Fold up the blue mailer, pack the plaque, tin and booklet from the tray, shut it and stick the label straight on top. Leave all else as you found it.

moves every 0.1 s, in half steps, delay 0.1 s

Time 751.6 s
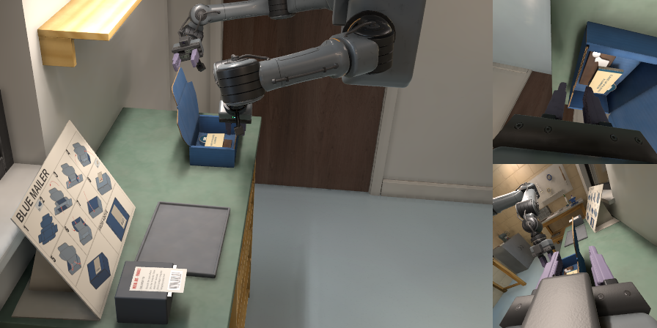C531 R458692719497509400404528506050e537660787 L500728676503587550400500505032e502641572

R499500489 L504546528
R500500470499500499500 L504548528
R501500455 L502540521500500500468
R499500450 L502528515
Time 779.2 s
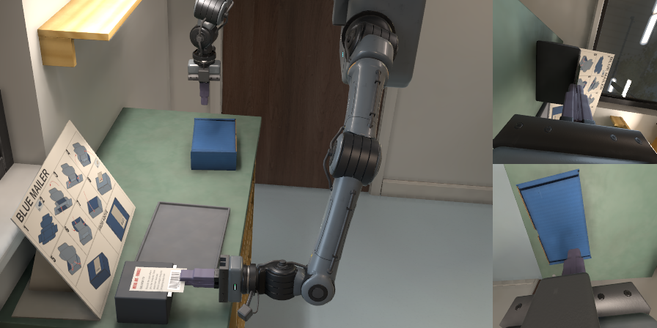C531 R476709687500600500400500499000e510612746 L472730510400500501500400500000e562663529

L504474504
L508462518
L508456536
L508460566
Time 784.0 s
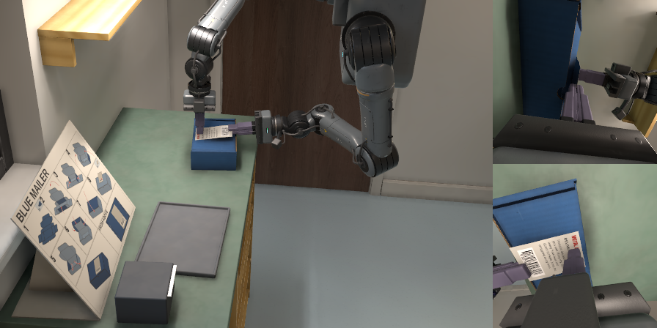C531 R473731679501600500400501499000e506627735 L494729681401509495491400500000e597714620

hold
L501500499500500500500
hold
hold
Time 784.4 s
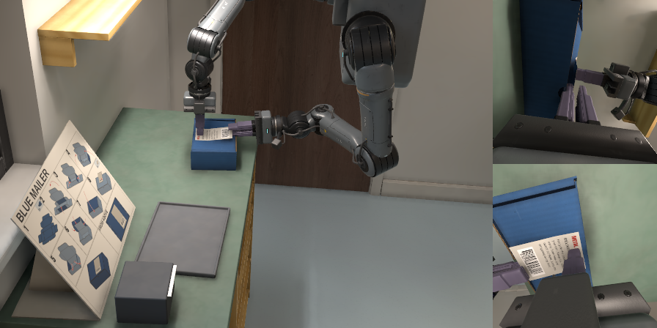C531 R473732680500600500400500499000e506628735 L494729681401509495491400500012e597714620

hold
hold
L503498500
L506496500
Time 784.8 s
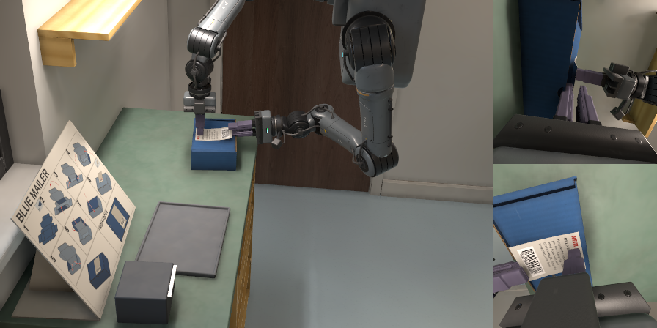C531 R473732680500600500400500499000e506628735 L494729681401509495491400500012e597714620

L518496500
L530498500
L535500500
L533502500
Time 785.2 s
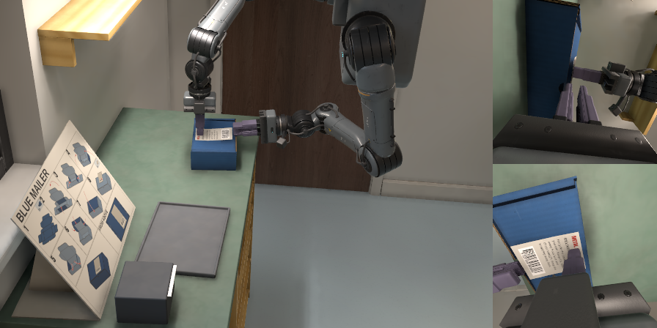C531 R473732680500600500400500499000e506628735 L498728681401509495491400500012e600713619

L520516499
L503528500
L492522500
L490510499
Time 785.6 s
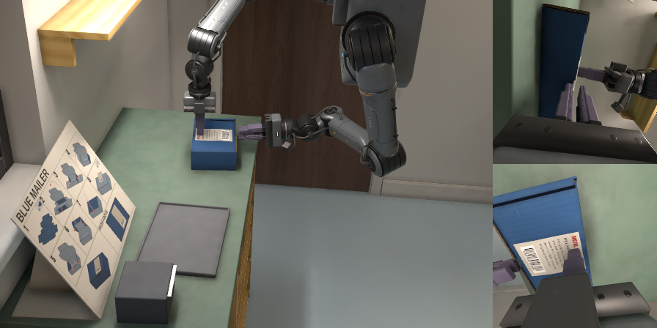C531 R473732680500600500400500499000e506628735 L502732682401509495491400500012e602713619

L493502499
hold
hold
hold
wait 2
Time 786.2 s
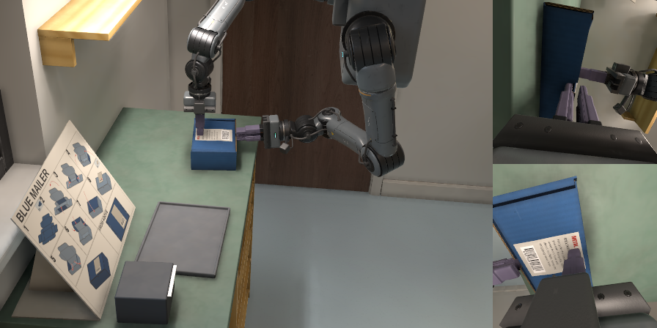C531 R473732680500600500400500499000e506628735 L501733681401509495491400500012e601713619

R510506498
R525506499
R543506501
R547506502
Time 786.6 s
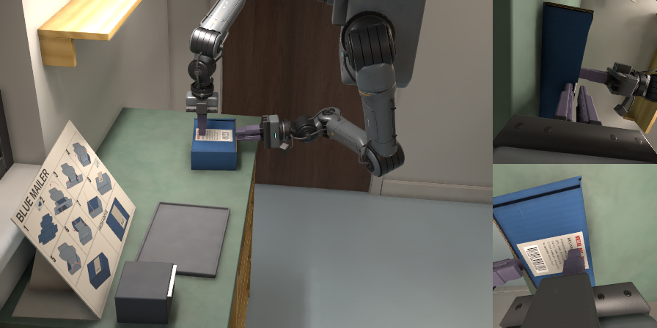C531 R475732679499600500400499499000e506628736 L501733681401509495491400500012e601713619

R548506500
R548506500
R547506502
R545506503
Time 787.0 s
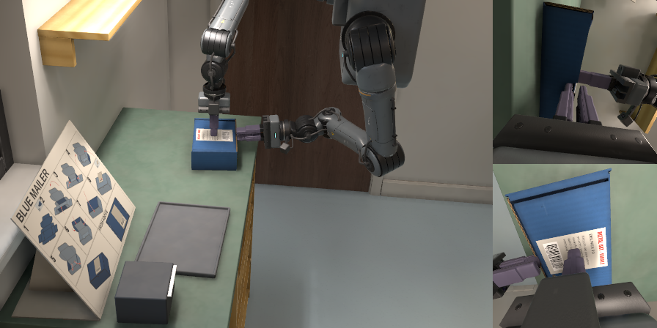C531 R484732680499600500400499499000e507628740 L501733681401509495491400500012e601713619

R547506502
R547506502
R537506501
hold
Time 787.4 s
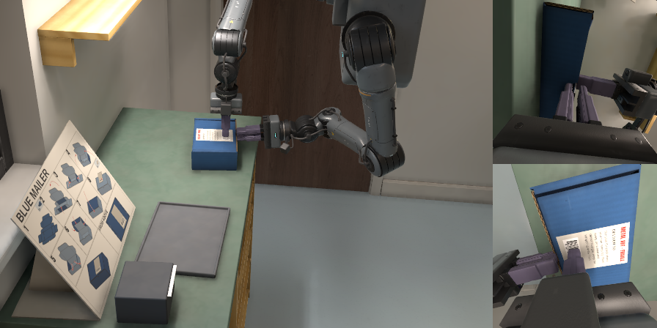C531 R493733680499600500400499499000e507628743 L501733681401509495491400500012e601713619

hold
hold
R506490500499500499500
R506472505497500497540 L501500501
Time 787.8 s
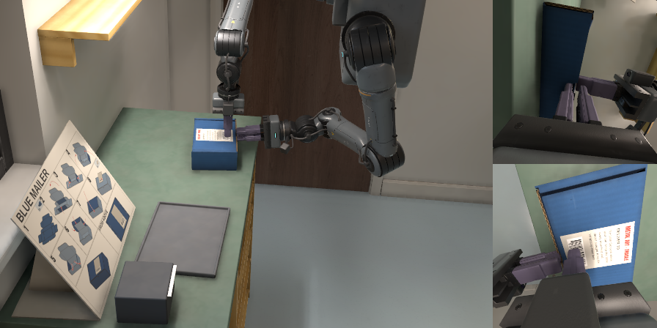C531 R494733680500600500400500499000e507628743 L501733681401509495491400500012e601713619

R496454529494500497540 L514496502
R490446556493500499540 L528488499500500500540
R491450581492500500540 L542474481500500500540
R493456594490500499540e546468607 L546462458500500500540e547490454
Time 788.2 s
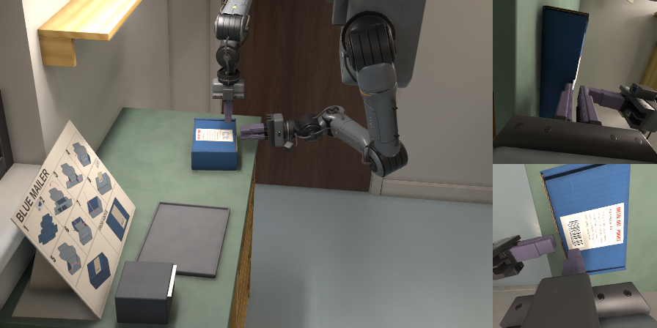C531 R494723689500600495400500499003e510623753 L505731681401509495491400500012e603712619

R492460598490500499540e555470603 L539452439500500500540e555484442
R491462600492500500540e561478596 L530448430500500500540
R491462600493500499540e565484589 L522454434500500500540
R492462592491500498540e565488575 L516464447501498501540
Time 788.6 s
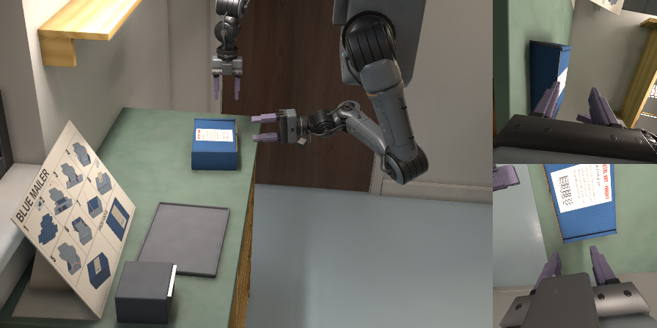C531 R492714711500599488400500499061e522617777 L513720667401510496490401500055e613710606

R493468580493500499500e558490561 L512474465501498501532
R495476565494500500500e546492542 L507484480
R495484544e531496528 L502494489499500501500
R496490526
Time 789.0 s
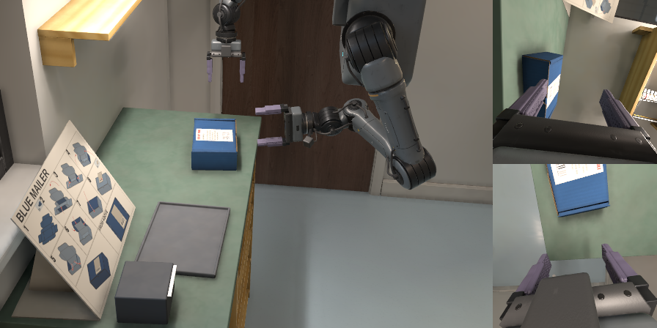C531 R491707727501598483400501499094e536615791 L515715660401510495490400499094e616708597

R499496513500500500500 L500500500
hold
R500500500
hold
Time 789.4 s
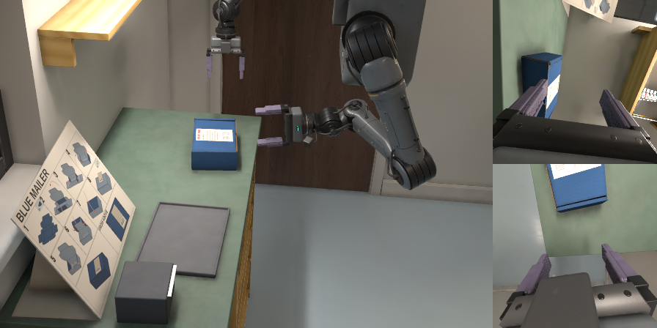C531 R491706730501598482400501498094e538615793 L515715660401509495491400500094e616708597

hold
hold
hold
hold
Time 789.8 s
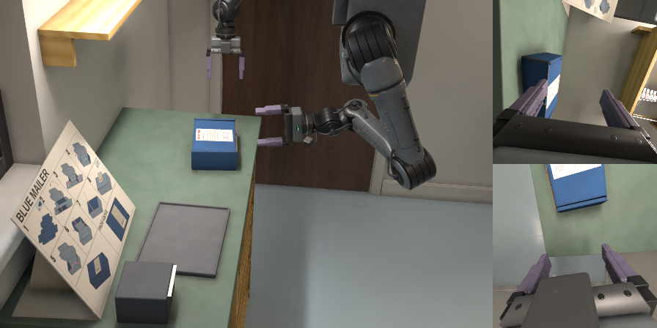C531 R490706729501598483400501498094e538615793 L515715660401509495491400500094e616708597

hold
hold
hold
hold
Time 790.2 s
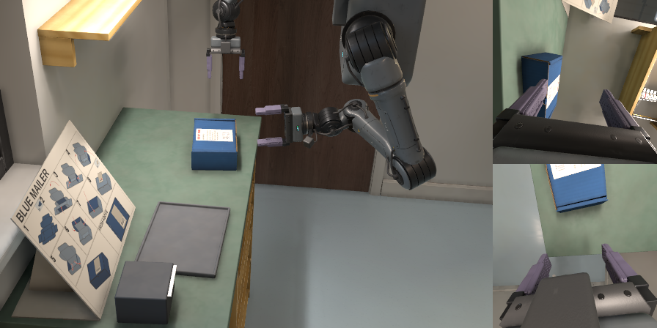C531 R490706729501598483400501498094e538615793 L515715660401509495491400500094e616708597

done
